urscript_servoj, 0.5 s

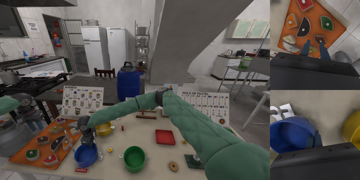R joints 84 10 -107 96 -98 73 16, 669 177 34, 0 0 -100, 95 -32 0, 5. L joints 98 68 -107 102 91 -80 34, 748 490 183, -1 0 -100, 0 100 0, 32. Torso joints 694. Base. Camera 154 -14 703, 87 -20 -46, -22 -98 1
servoj([1.4699, 0.1748, -1.8614, 1.6747, -1.7158, 1.2747, 0.2874]) # right
rq_move(244) # right
servoj([1.7054, 1.1789, -1.8601, 1.7808, 1.5800, -1.3989, 0.5912]) # left
rq_move(181) # left
set_torso([0.694])
set_base([0.000, 0.000, 0.0000])

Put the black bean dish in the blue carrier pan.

servoj([1.4782, 0.1772, -1.8544, 1.6816, -1.7063, 1.2825, 0.2880]) # right
rq_move(205) # right
servoj([1.6938, 1.1797, -1.8586, 1.7928, 1.5659, -1.3748, 0.6398]) # left
set_base([0.000, 0.000, -0.0002])
